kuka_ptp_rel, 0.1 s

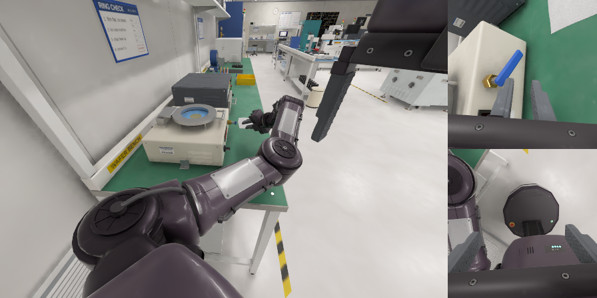R joints 161 3 -123 78 79 107 -46, 302 58 394, 0 0 -100, 0 -100 0, 110. L joints 86 -9 75 40 63 37 -103, 647 542 101, -3 86 -51, 43 -44 -78, 22. Torso joints 564. Camera 111 69 489, 50 61 -61, 77 -64 0

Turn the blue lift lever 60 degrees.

L: PTP_REL {A1 0.44, A2 -1.47, A3 -0.71, A4 1.26, A5 1.00, A6 -0.13, A7 -0.11}
L: GRIP(61.9)
